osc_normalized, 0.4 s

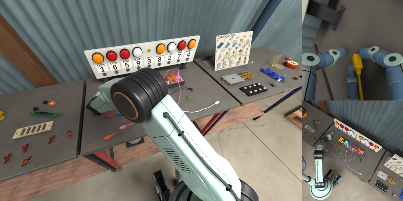R 638 330 26, 84 0 -54, -54 0 -84, 26, tips 0 -21 147, 18 10 146, -19 9 146. Base. Head -18 50. Camera 54 186 567, 61 -20 -76, -31 -95 0

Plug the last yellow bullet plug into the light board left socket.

[-0.149, 0.005, 0.145, 0.000, 0.019, -0.006, 0.58, 0.000, 0.000, 0.000, -0.008, -0.003, -0.001, 0.008, -0.001, -0.003, 0.000, 0.000, 0.000, 0.000, 0.000]
